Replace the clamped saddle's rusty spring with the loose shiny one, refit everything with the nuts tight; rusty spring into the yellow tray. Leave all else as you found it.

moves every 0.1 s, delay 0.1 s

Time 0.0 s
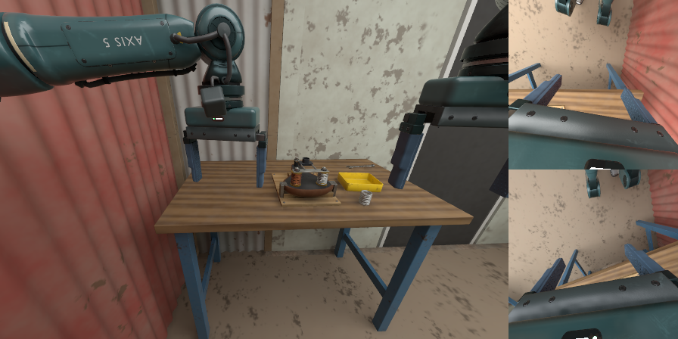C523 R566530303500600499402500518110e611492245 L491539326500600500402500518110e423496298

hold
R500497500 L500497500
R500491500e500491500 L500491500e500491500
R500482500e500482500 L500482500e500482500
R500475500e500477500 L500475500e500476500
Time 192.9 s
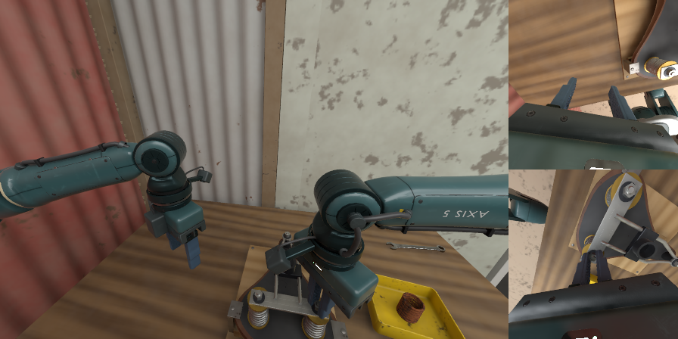C523 R531585298500600500472500596012e604524284 L468577318500600500578500437060e396538302

R499499500500561501500
R499499501501562501500e498487496
R499499501501562501500
R499499501501561501500
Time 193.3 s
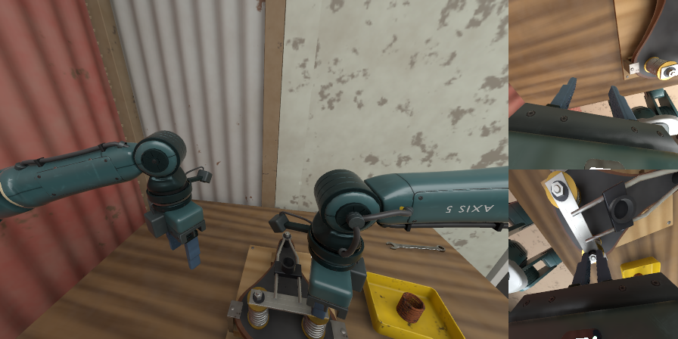C523 R531585298500600500556500583012e604519283 L468576318500600500578500437060e396538302

R499499501501561501500e497486495
R500499501501561501500
R500499501501561501500
R500499501501561501500e496484494
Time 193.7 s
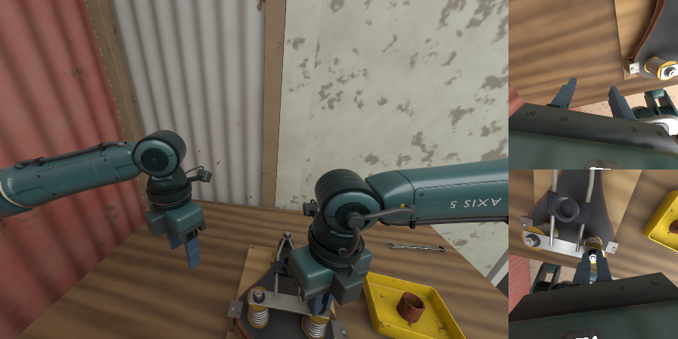C523 R531585298500600500598500522012e603515281 L468576318500600500578500437060e396538302

R500499501501561501500
R500499501500561501500
R500499501500562501500
R500499501500562501500e492482493
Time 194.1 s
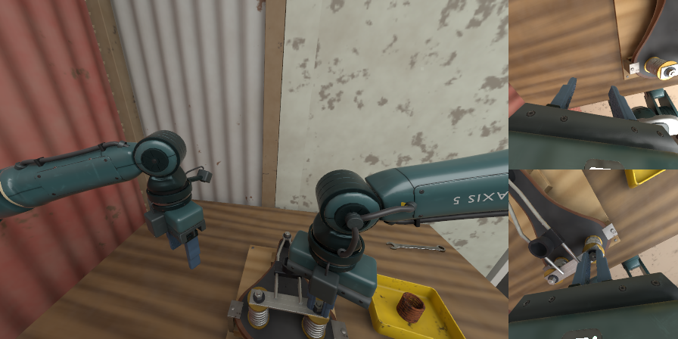C523 R530585297500600500572500431012e600508279 L468576318500600500578500437060e396538302

R500499501500561500500
R500499501501557500500
R500499501501537500500
hold
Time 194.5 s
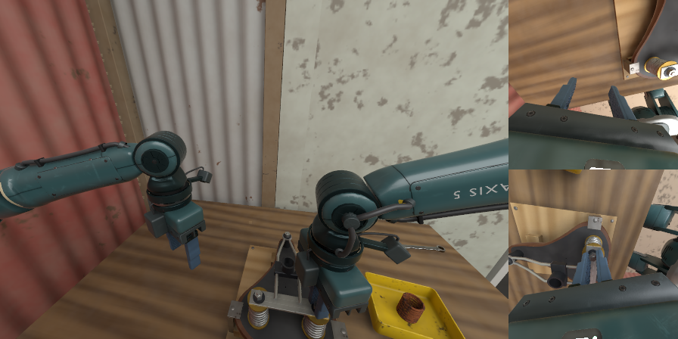C523 R530585298500600500509500400012e597503276 L468577318500600500578500437060e396538302

hold
R500499501500500500500
hold
R500499501500500500513
R500499501500498500500
R500499500500493500500
